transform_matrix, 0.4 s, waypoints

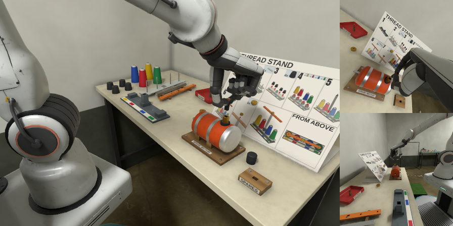R 441 -281 171, 8 -5 -100, 88 -46 9, 0, tips 25 53 154, 26 77 157, 9 64 89, -15 61 79, -31 60 72. Base. Camera -113 -430 431, 75 48 -46, 54 -84 -1
matrix: 0.463 0.883 0.083 0.441 0.886 -0.461 -0.046 -0.281 -0.002 0.094 -0.996 0.171; gripper: 0.000; thumb: 0.025 0.053 0.154; index: 0.026 0.077 0.157; middle: 0.009 0.064 0.089; ring: -0.015 0.061 0.079; little: -0.031 0.060 0.072
base: 0.000 0.000 0.000

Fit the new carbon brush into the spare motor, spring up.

matrix: 0.463 0.883 0.073 0.441 0.886 -0.460 -0.057 -0.282 -0.017 0.092 -0.996 0.161; thumb: 0.026 0.061 0.151; index: 0.027 0.069 0.153; ring: -0.015 0.062 0.079; little: -0.031 0.060 0.073
